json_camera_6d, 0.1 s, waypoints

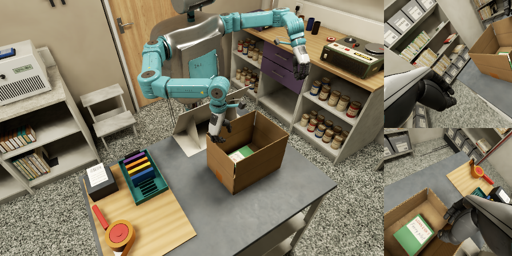R 138 28 969, 50 38 78, -61 80 0, 28, tips 15 26 124, 21 69 125, 4 69 125. L 501 -244 1129, 9 78 62, -25 -59 77, 6, tips 15 -36 124, 21 -57 125, 4 -57 125. Base. Camera 972, -7 -72 -69
{"right": {"position": [0.138, 0.028, 0.969], "rotation": [0.619, 0.472, -0.628, -0.605, 0.796, 0.002], "gripper": 0.028, "thumb": [0.015, 0.026, 0.124], "index": [0.021, 0.069, 0.125], "middle": [0.004, 0.069, 0.125]}, "left": {"position": [0.501, -0.244, 1.129], "rotation": [-0.963, 0.228, -0.143, -0.253, -0.588, 0.768], "gripper": 0.006, "thumb": [0.015, -0.036, 0.124], "index": [0.021, -0.057, 0.125], "middle": [0.004, -0.057, 0.125]}, "base": [0.000, 0.000, 0.000]}

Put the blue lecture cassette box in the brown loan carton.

{"right": {"position": [0.089, 0.043, 0.951], "rotation": [0.678, 0.417, -0.605, -0.566, 0.822, -0.067], "gripper": 0.024, "thumb": [0.015, 0.030, 0.123], "index": [0.021, 0.066, 0.125], "middle": [0.004, 0.069, 0.125]}, "left": {"position": [0.501, -0.243, 1.129], "rotation": [-0.964, 0.226, -0.141, -0.250, -0.586, 0.771], "gripper": 0.006, "thumb": [0.015, -0.036, 0.125], "index": [0.021, -0.057, 0.125], "middle": [0.004, -0.057, 0.126]}, "base": [0.000, 0.000, 0.000]}
